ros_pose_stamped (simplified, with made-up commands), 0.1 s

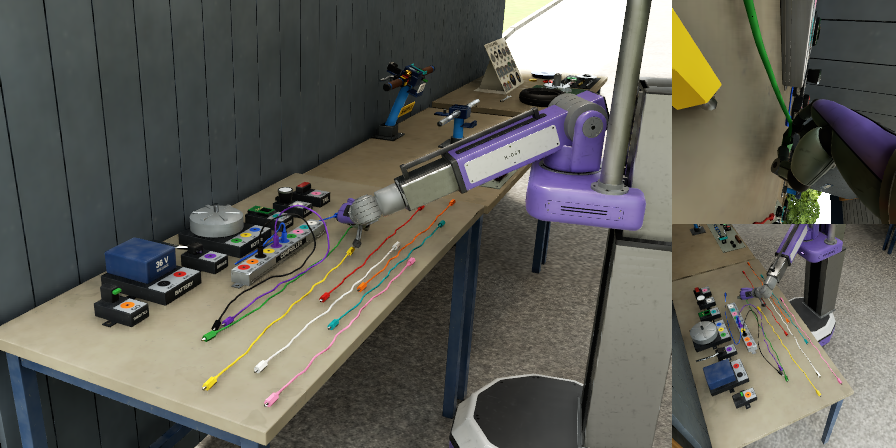R 619 65 20, -21 -78 -59, 95 -30 7, 0, tips 17 35 103, 19 61 104, 7 32 73, -8 28 66, -17 30 57. Base. Camera 110 1986 805, 27 -89 -37, -96 -29 1
pose: {position: {x: 0.6187, y: 0.0654, z: 0.0205}, orientation: {x: 0.729, y: 0.512, z: -0.347, w: 0.293}}
gripper: {position: 0.0000}
thumb: {thumb_x: 0.0173, thumb_y: 0.0354, thumb_z: 0.1033}
index: {index_x: 0.0186, index_y: 0.0609, index_z: 0.1045}
middle: {middle_x: 0.0068, middle_y: 0.0317, middle_z: 0.0727}
ring: {ring_x: -0.0079, ring_y: 0.0284, ring_z: 0.0660}
little: {little_x: -0.0168, little_y: 0.0304, little_z: 0.0573}
base: {forward: 0.0000, left: 0.0000, turn_left: 0.000}

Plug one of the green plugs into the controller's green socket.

pose: {position: {x: 0.6186, y: 0.0655, z: 0.0236}, orientation: {x: 0.729, y: 0.512, z: -0.347, w: 0.293}}
gripper: {position: 0.0003}
thumb: {thumb_x: 0.0179, thumb_y: 0.0364, thumb_z: 0.1023}
index: {index_x: 0.0195, index_y: 0.0574, index_z: 0.1024}
middle: {middle_x: 0.0068, middle_y: 0.0327, middle_z: 0.0737}
ring: {ring_x: -0.0080, ring_y: 0.0286, ring_z: 0.0647}
little: {little_x: -0.0168, little_y: 0.0314, little_z: 0.0602}
base: {forward: -0.0001, left: 0.0000, turn_left: 0.000}
